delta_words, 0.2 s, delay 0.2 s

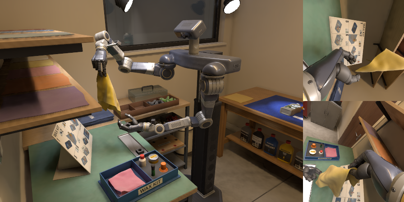R -282 280 1193, 0 99 -10, 0 -10 -99, 0, tips 14 39 125, 26 49 125, 4 50 126, -10 43 56, -22 42 51. L -194 570 1215, -72 -52 46, 68 -41 61, 44, tips 15 -18 124, 24 -76 126, 7 -77 125, -10 -40 66, -21 -39 59. Base. Camera 1576, -1 35 94, 100 3 0

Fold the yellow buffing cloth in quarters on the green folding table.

R right 0t504526490i494488495m501488493r500500500l501499500 L left 21 up 14 away 13 tipaway 0 close 1t500500500i500500500m500500500r500500500l501500500 B500500500
